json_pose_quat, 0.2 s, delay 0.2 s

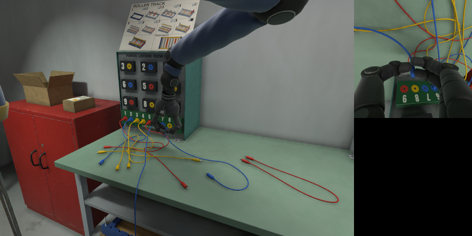R 761 -178 98, 17 19 -97, -15 98 16, 0, tips 0 -14 158, 15 3 159, -15 14 161. Base. Camera -42 -608 464, 86 40 -31, 42 -91 1
{"arm": {"position": [0.761, -0.178, 0.098], "rotation": [0.094, -0.067, 0.989, 0.089], "gripper": 0.000, "thumb": [0.000, -0.014, 0.158], "index": [0.015, 0.003, 0.159], "middle": [-0.015, 0.014, 0.161]}, "base": [0.000, 0.000, 0.000]}

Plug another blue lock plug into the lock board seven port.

{"arm": {"position": [0.812, -0.101, 0.082], "rotation": [0.097, 0.054, 0.988, 0.110], "thumb": [0.000, -0.003, 0.151], "index": [0.015, -0.004, 0.154], "middle": [-0.015, 0.002, 0.155]}, "base": [0.000, 0.000, -0.001]}
